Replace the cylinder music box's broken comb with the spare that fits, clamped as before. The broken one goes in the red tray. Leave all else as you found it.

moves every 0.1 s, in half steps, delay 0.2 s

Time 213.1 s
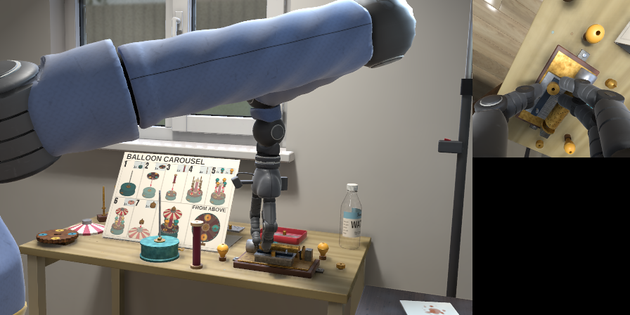C508 R519598565499600500485500599024t500476677i515522678m485522678e553480467

hold
Rt500501500
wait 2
R503480499501498498500t500499500i500501500m500502500e499488494
R510464499501490498500
R522468500500474500500
R531484501500458500500
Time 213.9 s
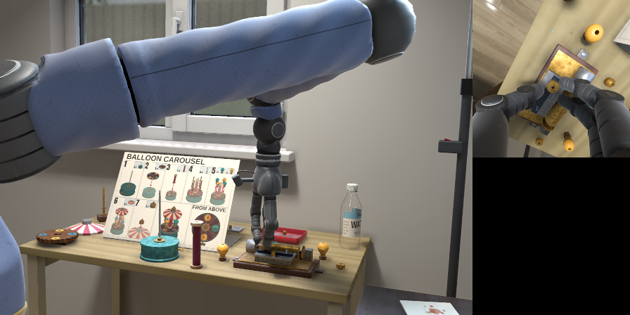C508 R520595565500600501483499599022t500477677i515522678m485522678e553479466

R539492502500444500500
R545492501501438498500e499490494
R546492500501434498500e497488498
R545492501499434497500e497488498
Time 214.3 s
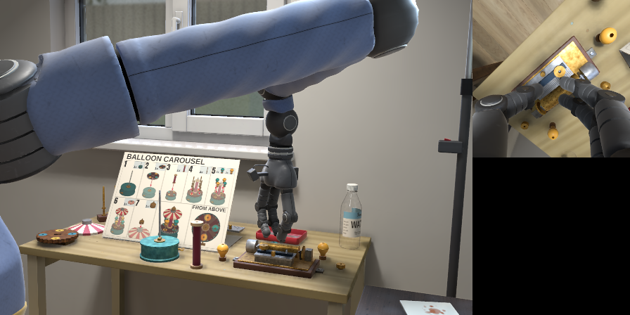C508 R528592566499600500450499587024t500476677i515522678m485523678e553477464

R545496501501434498500e498494499
R545496501501434498500e498494499
R548496501501434498500e497492501
R546496500501434498500
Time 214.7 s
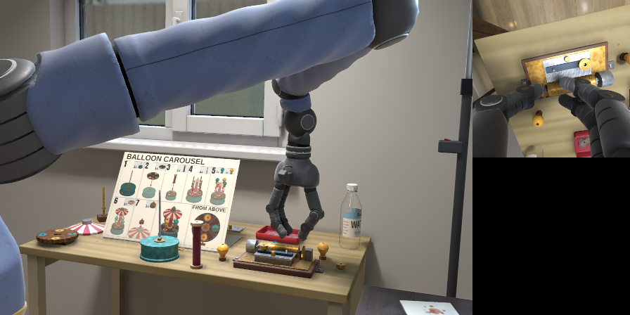C508 R538592566499600500414499551024t500476677i515522678m485523678e553473462

R546496500502434497500
R547498502502434497500
R548498501499434497500e504516505
R546498500499434497500
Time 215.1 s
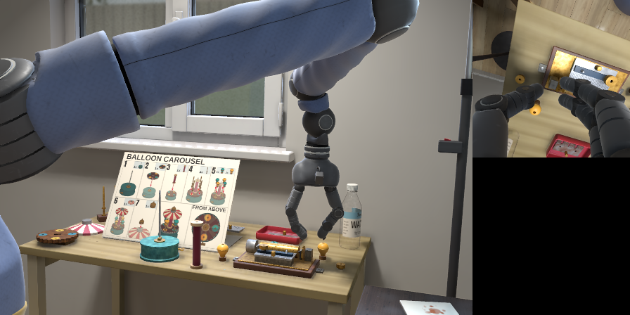C508 R549592566499600500400499503024t500476677i515522678m485523678e552471461

R545502501501434498500
R542502502501434498500e503514507
R540508501501434498500e507526504
R534518499501438498500
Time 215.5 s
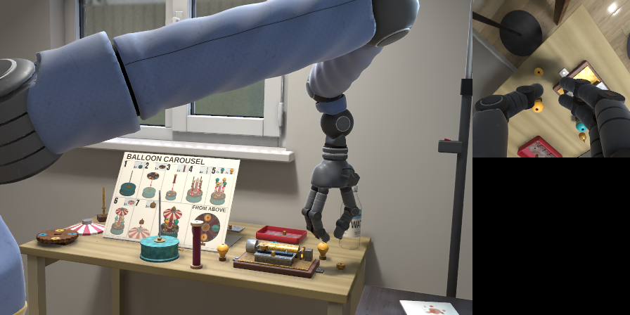C508 R560592567499600500412499453024t500476677i515522678m485523678e552472462

R520522499502448497500
R504520501502460497500e508530506
R498512499501478498500e511534502
R497504498500492500500e505520503
